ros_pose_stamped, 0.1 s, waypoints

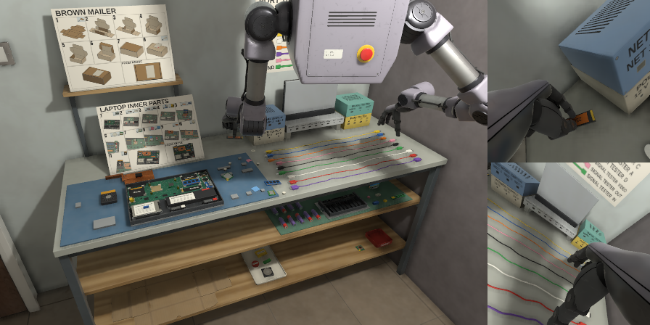R 320 -370 173, 0 0 -100, 97 25 0, 96, tips 15 -12 123, 26 105 124, 5 106 125, -16 106 122, -40 102 103. L 498 312 57, -1 0 -100, -99 -17 1, 0, tips 15 -40 124, 21 -58 126, 5 -44 64, -12 -42 56, -28 -39 51. Base. Camera -1025 301 814, 86 -2 -52, -2 -100 0
right_pose: {position: {x: 0.3198, y: -0.3702, z: 0.1726}, orientation: {x: 0.614, y: 0.789, z: 0.001, w: 0.000}}
right_gripper: {position: 0.0960}
right_thumb: {thumb_x: 0.0150, thumb_y: -0.0120, thumb_z: 0.1231}
right_index: {index_x: 0.0259, index_y: 0.1055, index_z: 0.1244}
right_middle: {middle_x: 0.0050, middle_y: 0.1063, middle_z: 0.1253}
right_ring: {ring_x: -0.0161, ring_y: 0.1062, ring_z: 0.1217}
right_little: {little_x: -0.0397, little_y: 0.1020, little_z: 0.1032}
left_pose: {position: {x: 0.4979, y: 0.3118, z: 0.0574}, orientation: {x: 0.765, y: -0.644, z: -0.003, w: 0.003}}
left_gripper: {position: 0.0000}
left_thumb: {thumb_x: 0.0149, thumb_y: -0.0402, thumb_z: 0.1242}
left_index: {index_x: 0.0214, index_y: -0.0584, index_z: 0.1255}
left_middle: {middle_x: 0.0050, middle_y: -0.0443, middle_z: 0.0635}
left_ring: {ring_x: -0.0117, ring_y: -0.0421, ring_z: 0.0559}
left_little: {little_x: -0.0276, little_y: -0.0395, little_z: 0.0511}
base: {forward: 0.0000, left: 0.0000, turn_left: 0.000}

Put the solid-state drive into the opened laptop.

right_pose: {position: {x: 0.3195, y: -0.3700, z: 0.1727}, orientation: {x: 0.614, y: 0.789, z: 0.003, w: 0.000}}
right_thumb: {thumb_x: 0.0150, thumb_y: -0.0119, thumb_z: 0.1231}
right_index: {index_x: 0.0259, index_y: 0.1054, index_z: 0.1244}
right_middle: {middle_x: 0.0050, middle_y: 0.1062, middle_z: 0.1253}
right_ring: {ring_x: -0.0161, ring_y: 0.1062, ring_z: 0.1218}
left_pose: {position: {x: 0.4981, y: 0.3119, z: 0.0574}, orientation: {x: 0.765, y: -0.644, z: -0.004, w: 0.003}}
left_thumb: {thumb_x: 0.0169, thumb_y: -0.0529, thumb_z: 0.1194}
left_index: {index_x: 0.0205, index_y: -0.0455, index_z: 0.1204}
left_middle: {middle_x: 0.0050, middle_y: -0.0445, middle_z: 0.0633}
left_ring: {ring_x: -0.0116, ring_y: -0.0423, ring_z: 0.0555}
left_little: {little_x: -0.0274, little_y: -0.0397, little_z: 0.0507}
base: {forward: 0.0000, left: -0.0005, turn_left: 0.000}
